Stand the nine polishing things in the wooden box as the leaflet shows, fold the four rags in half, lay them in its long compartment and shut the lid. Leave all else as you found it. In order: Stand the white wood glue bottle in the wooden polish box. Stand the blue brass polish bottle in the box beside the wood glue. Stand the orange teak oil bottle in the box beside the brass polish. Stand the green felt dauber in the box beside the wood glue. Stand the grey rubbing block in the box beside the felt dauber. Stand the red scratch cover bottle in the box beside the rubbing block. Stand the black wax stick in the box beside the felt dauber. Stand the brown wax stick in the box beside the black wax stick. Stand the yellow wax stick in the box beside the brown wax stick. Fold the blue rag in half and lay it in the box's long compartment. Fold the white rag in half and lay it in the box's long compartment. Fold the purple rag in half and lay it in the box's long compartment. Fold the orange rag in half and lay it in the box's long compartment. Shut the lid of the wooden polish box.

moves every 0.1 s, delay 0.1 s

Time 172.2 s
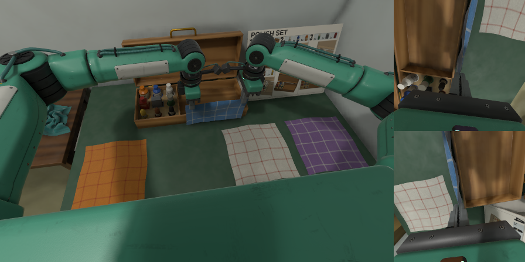C558 R546624368500600500486500599003e625573321 L496624361500600500514500401002e410560325 E492558

R497508520 L496508520
R497510520 L496510519
R497511519 L496511519
R496512518 L496512518
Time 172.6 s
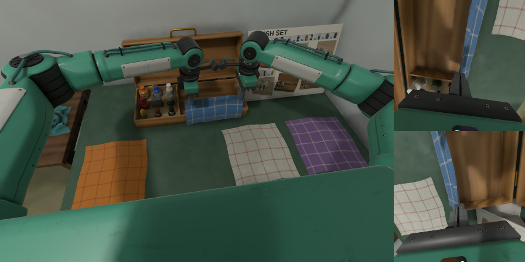C558 R544629378500600500486500599003e620575324 L495628371500600500514500401002e414563326 E492558

R497513517 L496513517
R497514516 L496514516
R497514516 L497515516e513506502
R497513517 L497515516
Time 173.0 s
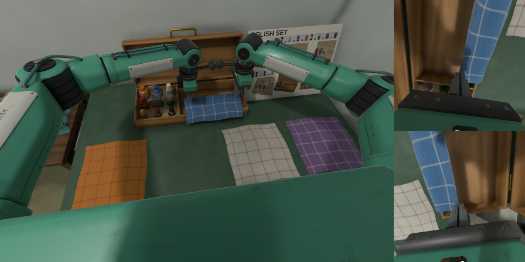C558 R543635386500600500486500599003e615578327 L494635379500600500514500401002e418566326 E492558

R498513517 L496514516
R497514517 L496514516
R497514517 L497514516
R497513516 L497513516
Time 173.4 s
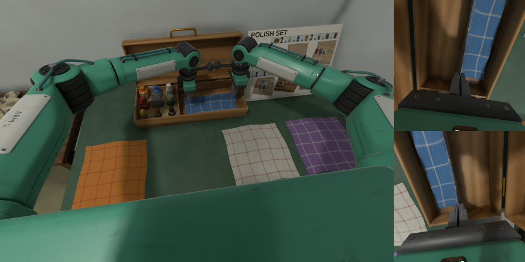C558 R542642394500600500486500599003e609580330 L493642387500600500514500401002e423570326 E492558

R498512515 L497512515
R498510512 L497511513
R498509510 L497509510
R498506507 L497505507
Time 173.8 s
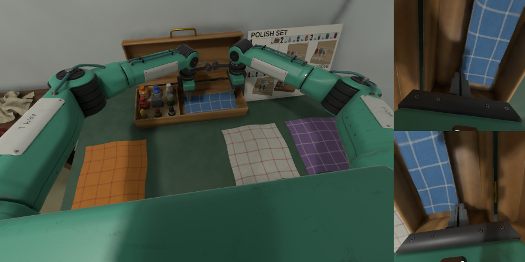C558 R541648400500600500486500599003e603582332 L492648393500600500514500401002e429573326 E492558

R499503504 L498503504
hold
hold
hold
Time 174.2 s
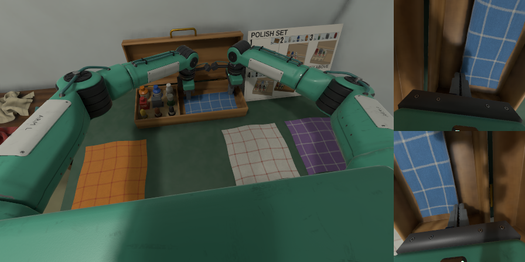C558 R541649402500600500486500599003e602582332 L492649395500600500514501401002e431573326 E492558

R499498501500499500517 L498499501500500500518
R499498503 L498498503
R499497504 L499497503
R498496504 L500496503
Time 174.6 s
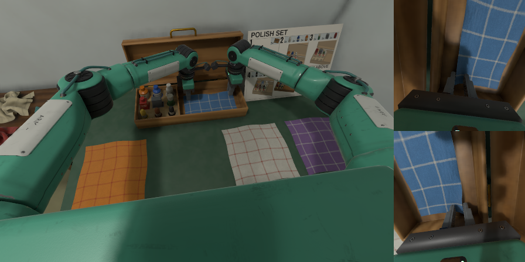C558 R541649404500600500485500599020e601582333 L491649397500600500514500401020e432573326 E492558

Re494497504 L499497502
R499498501 L499498501
hold
hold
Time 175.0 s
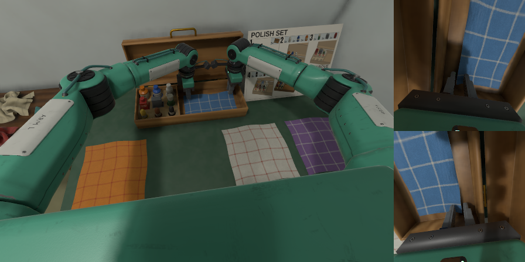C558 R540649405500600500486500599020e600581333 L491648398500600500514500401020e433573326 E492558

hold
hold
R499498499
R499497499 L498498499
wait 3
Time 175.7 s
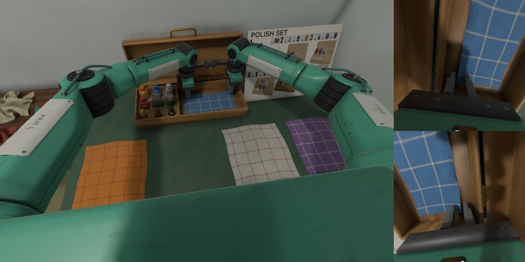C558 R540648405500600500485500599020e600581333 L491648398500600500514500401020e433573327 E492558

R499494497 L500494497
R499488496 L500488495
R500481494 L499481494
R501476492 L500476492e492485502
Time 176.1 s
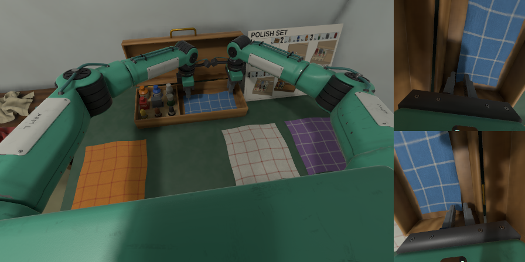C558 R540644403500600500486500599020e602579333 L491644397500600501514501401020e430571327 E492558

R503471487 L503471487
R506468482 L507468482
R512472475 L512473475
R517480468500501500504e528492486 L517481468500500500503
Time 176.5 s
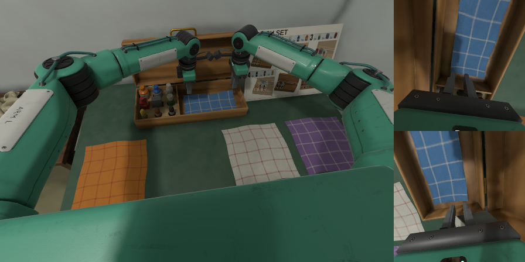C558 R543632398500600500486499599020e607576332 L493632391500600501514501401020e425564327 E492558

R521490464e531494482 L520490465
R523497464499500500504e529498480 L522495464499500500504
R523500463e529497478 L523499463
R522499464500500500504e527498477 L522500464500500499505
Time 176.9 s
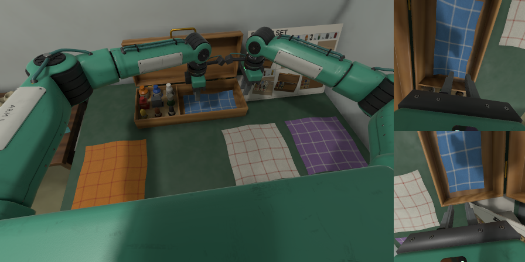C558 R553629381500600500486500599028e625573320 L504629374500600500514500401027e423562328 E492558

R522500463e527497475 L522499464
R522500463499500499505 L522498464500500500504
R523499463 L522499463
R523499464499501500504 L522500464499501500504
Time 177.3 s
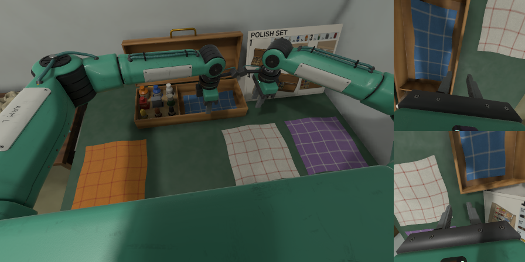C558 R562629367500600500486500599037e635571311 L513629360500600501514501401036e425563328 E492558

R523499465 L523499465e513501501
R523499464500500500500 L523499464e515501501
R522499463 L522499464e517502501
R522500463500500500503 L522500464500500500503
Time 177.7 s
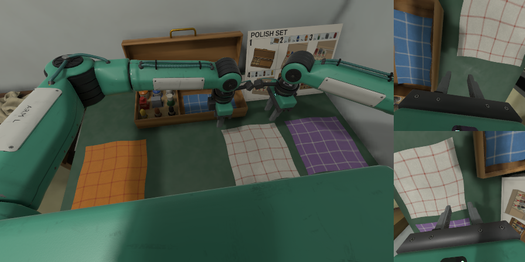C558 R574629349500600500487500599041e648566293 L524629342500600500514500401040e432564329 E492558

R522505465 L522505465
R522510467 L521511466
R519518470 L518518470
R515524475 L514523476
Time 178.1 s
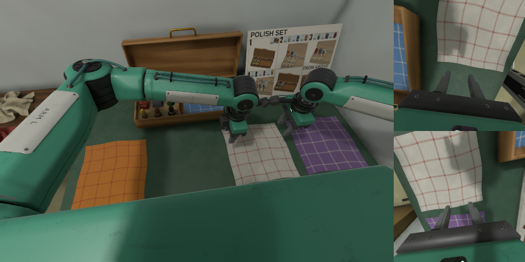C558 R583634335500600501487499599044e655560279 L533633328500600500514500401043e440568328 E492558

R511525482 L510525481
R507521488 L507522487
R504516491 L504517492e507509497
R503510494 L503510494e505502499
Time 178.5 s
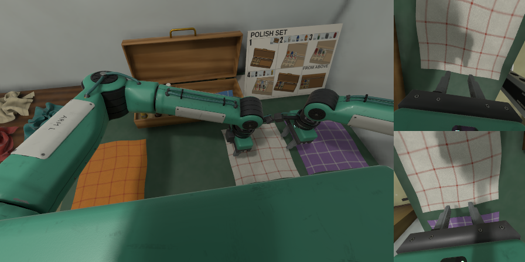C558 R587643330500600500487500599044e657559275 L537643323500600500514500401043e444574327 E492558

R501505496 L501505496e503502499
hold
hold
hold
hold
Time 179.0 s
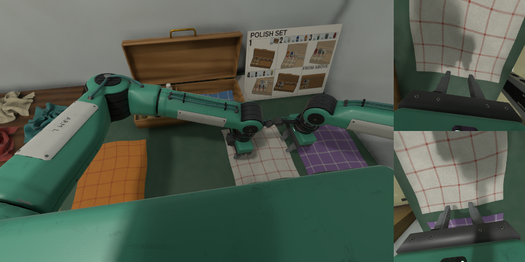C558 R588645329500600500487500599044e657559274 L538645322500600500514500401043e445575326 E492558

hold
hold
L499499500
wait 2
L500499499
hold
R500500499 L500500499
R500503499 L500502499
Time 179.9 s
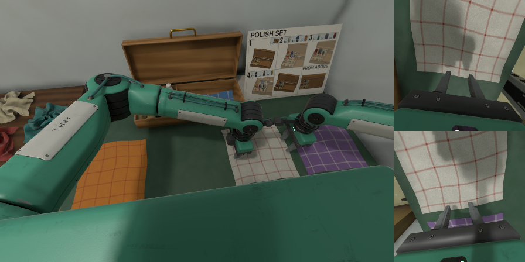C558 R588645329500600500487500599044e657559274 L538645322500600500514500401043e446575326 E492558

R500506500 L501506499
R500509500 L501509500
R501511500 L502511500
R501511499 L502511499
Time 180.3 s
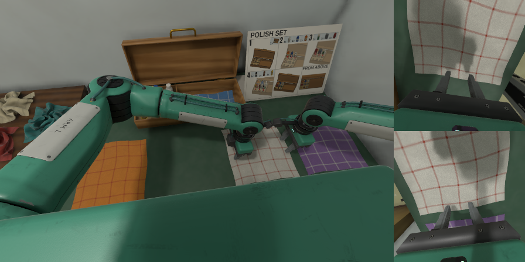C558 R588649329500600500487500599044e656560275 L539649322500600500514500401043e447577326 E492558

R501509499500500499500 L502510499
R500506500 L501506499
R500504500 L501503499
L500501499
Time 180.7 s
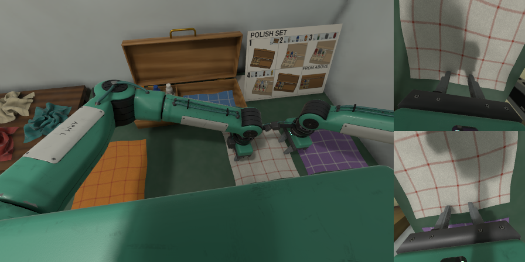C558 R589653329501600500487500599044e656562276 L539652322500600500514500401043e448579325 E492558

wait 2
R499499499
R499500499 L499501499
R499502499 L499502499
R499502499 L499502499
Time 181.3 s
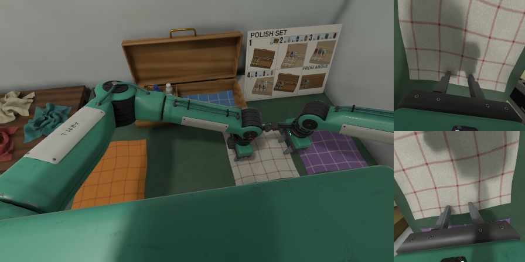C558 R589654329501600500487500599044e656562276 L540653322500600500514500401043e448580325 E492558

R499501499 L499503499
R499502499
R499502499500500500490 L499502499500500500490
R499502499500500500490 L499502499500500500490
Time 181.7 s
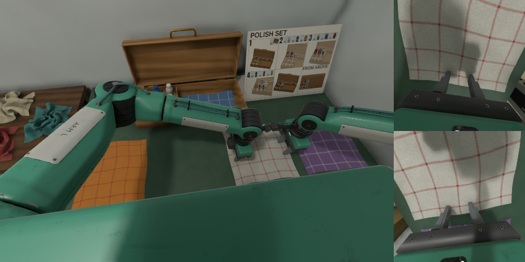C558 R589654330501600500487500599043e656562277 L540653323500600501513500401041e448580325 E492558

R499501499500500501490
hold
R499502499500500500493 L499502499500500500490
hold
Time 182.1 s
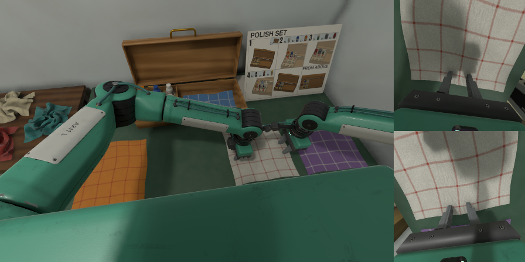C558 R589654329500600500487500599028e656562277 L540653323500600501513501401026e448580325 E492558

R500501499 L499502499500500500503
hold
R499501499500500500490 L499502499500500500490
R499501499500500500490 L499501499500500500490
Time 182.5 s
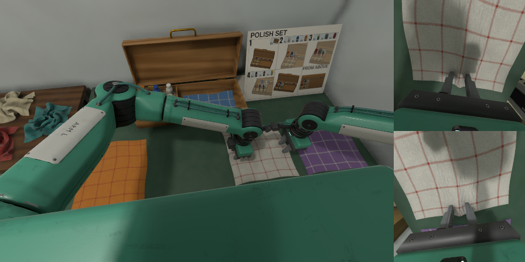C558 R589654329501600500487500599019e656562277 L540653323500600501513501401023e448580325 E492558

R499502499500500500503 L499502500
L499502499499500500503
R499501499500500500490 L499502499500500500493
R499501499500500500490 L499502500500500500490
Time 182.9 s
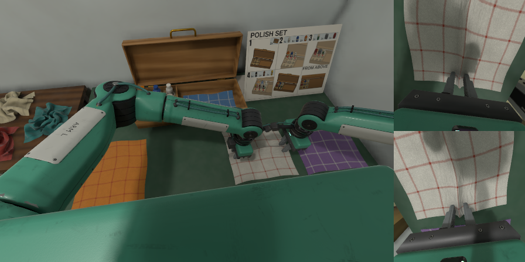C558 R589654329501600500487500599018e656562277 L540653323500600500513500401013e448580325 E492558

hold
R500502499
R500501499500500500494 L499502499500500499494
R500501499500500500494 L499502499500500499494
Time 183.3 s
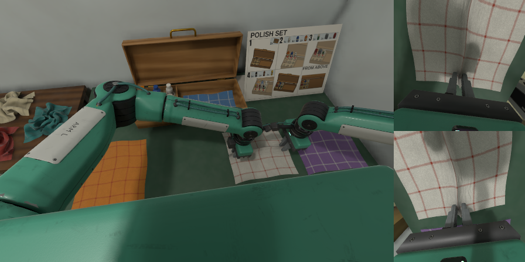C558 R589654329501600500487500599008e656562277 L540653323500600500513500401004e448580325 E492558

hold
hold
R499502500
hold
hold
R500501499
hold
hold
hold
R499502500
hold
hold
R499501500 L499503499
hold
L499502499
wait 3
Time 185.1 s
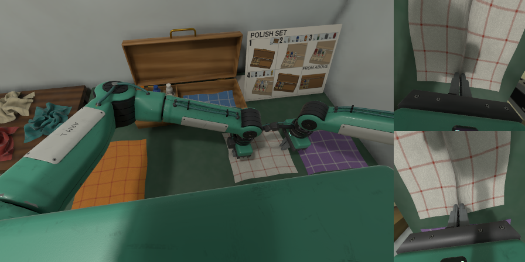C558 R589654329501600500487500599003e656562277 L540653323501600500513500401004e448580325 E492558

hold
hold
hold
hold
hold
R499502500
hold
hold
R499501500
L499503499
hold
L499502499
hold
hold
hold
hold
hold
hold
hold
R499502500
hold
hold
R499501500
L499503499
hold
L499502499
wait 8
R499499500 L499500499
R499496500 L499497499
R500491499 L499492499
R500486498 L499486499
R499482498 L499482498
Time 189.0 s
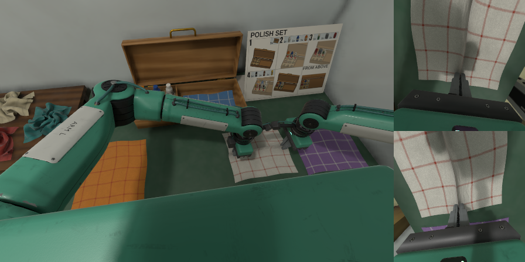C558 R589651329501600500487500599003e656561275 L540650322501600500513500401003e447578325 E492558

R499479499 L499479499
R499478500 L500478499
R499478499 L500478499
R499477499 L499478499
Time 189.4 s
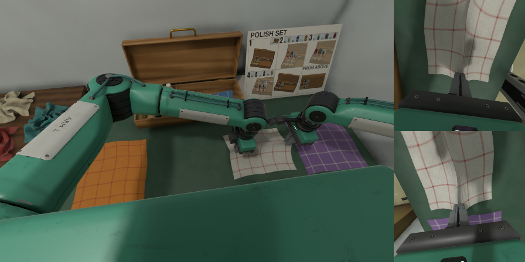C558 R589643329501600500487500599003e657559274 L540642322501600500513500401003e447575326 E492558

R499476499500499501500 L499477499500499501500
R499477499 L499478499
R500477499 L500477499
R499478499 L499479499
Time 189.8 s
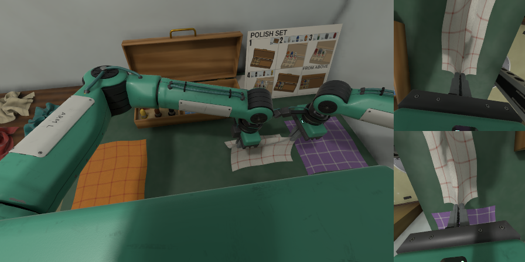C558 R589631329500600500486500599003e658555271 L540631322500600500514500401003e447569328 E492558

R499479499 L499479499e501488502
R499482499 L499482499e501488502
R499485499 L500486499
R499489499 L500490499
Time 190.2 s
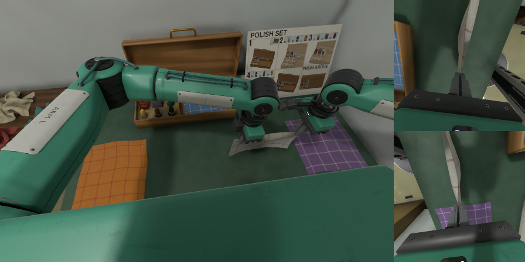C558 R589624329500600500486500599003e659553270 L540623322500600500514500401003e447564329 E492558

R499492500 L499492498
hold
hold
hold
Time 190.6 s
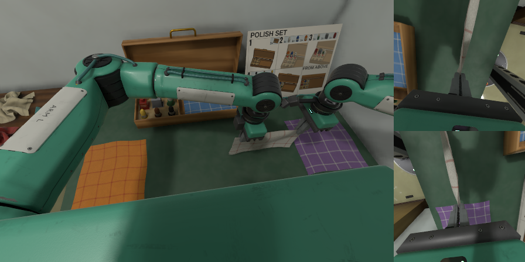C558 R589622330500600500486500599003e659553269 L540622322500600500514500401003e446563329 E492558

hold
hold
hold
R500500499
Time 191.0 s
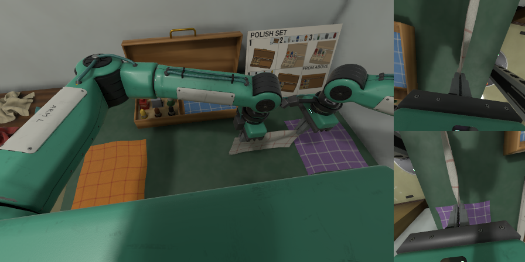C558 R589622329500600500486500599003e659553269 L540622322500600500514500401003e446564329 E492558

hold
hold
hold
hold
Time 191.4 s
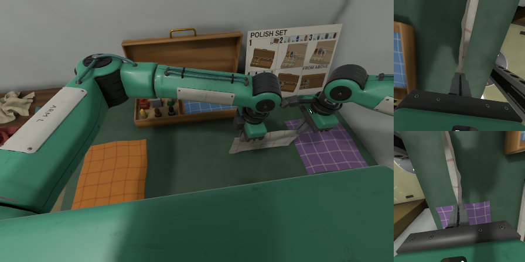C558 R589622329500600500486500599003e659553269 L540622322500600500514500401003e446564329 E492558

hold
hold
hold
hold
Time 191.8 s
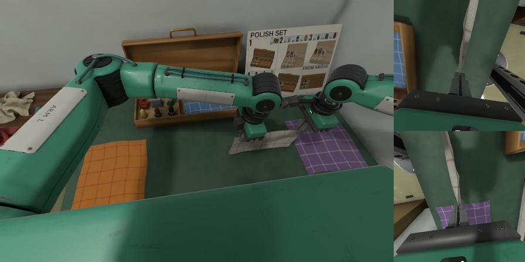C558 R589622329500600500486500599003e659553269 L540622322500600500514500401003e446564329 E492558

hold
hold
hold
hold
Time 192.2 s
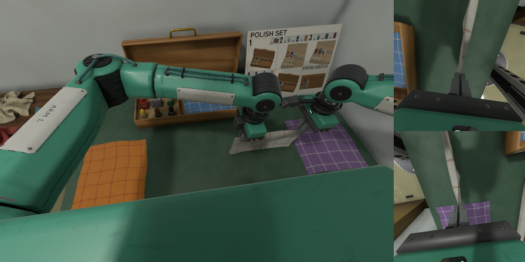C558 R589622329500600500486500599003e659553269 L540622322500600500514500401003e446564329 E492558

hold
hold
hold
hold
hold
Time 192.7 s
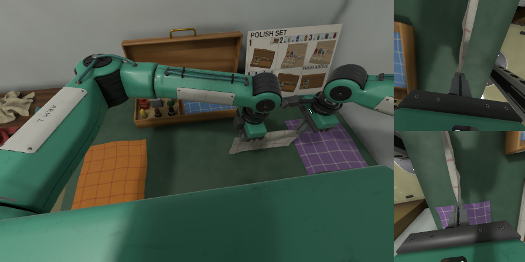C558 R589622329500600500486500599003e659553269 L540622322500600500514500401003e446564329 E492558

hold
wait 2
R497498500 L497499501
R494498502 L494499502
R490499504 L490499504
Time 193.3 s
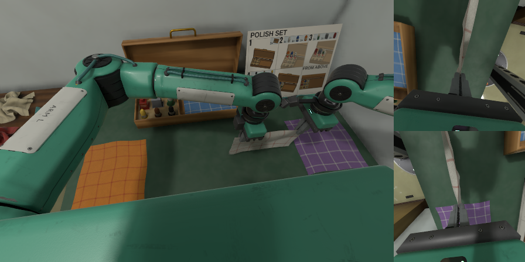C558 R588622330500600500486500599003e658554271 L539622323500600500514500401003e445564329 E492558

R487499506 L487499506
R483499508 L484499508
R481499509 L481499509
R479499510 L479499510
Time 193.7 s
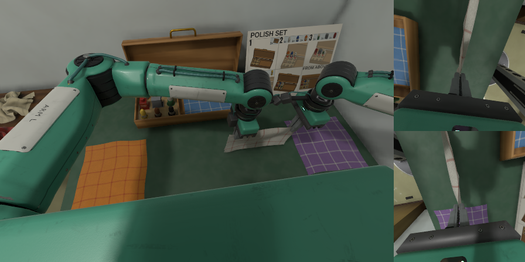C558 R582622333500600500486500599003e656558279 L533622326500600500514500401003e439563329 E492558

R478498511 L478499511
R478498511 L478499511
R478498511 L478499511
R478499511e488509524 L479498511
